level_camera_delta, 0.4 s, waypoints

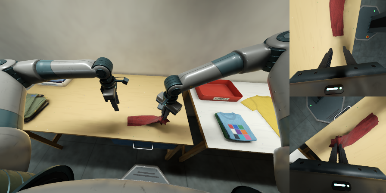R 121 534 307, 0 100 0, -68 0 74, 6. L -170 480 353, 1 100 0, 12 0 -99, 44. Base. Head 5 48. Camera 1475, 0 75 67, 100 0 0

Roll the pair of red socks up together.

R494441525500499500498 L500501500500500501500 B500500500
